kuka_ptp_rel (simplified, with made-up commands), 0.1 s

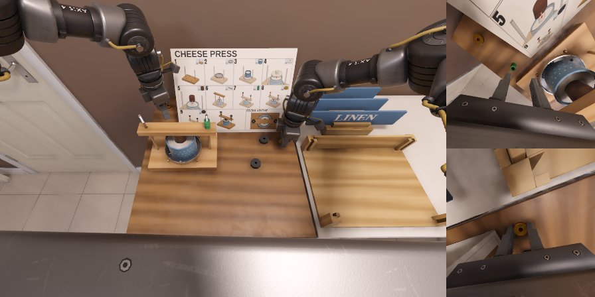R joints 92 21 -128 88 -53 3 -107, 541 -220 14, 0 -1 -100, -100 9 0, 27. L joints 103 21 -126 85 -60 15 97, 585 223 120, -1 0 -100, -84 -55 1, 40. Torso joints 821. Base. Camera 119 2 642, 52 1 -85, 2 -100 0

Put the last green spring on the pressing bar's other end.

R: GRIP(18.3)
L: PTP_REL {A1 -1.87, A2 0.42, A3 1.47, A4 -1.57, A5 -1.02, A6 -1.30, A7 -1.23}
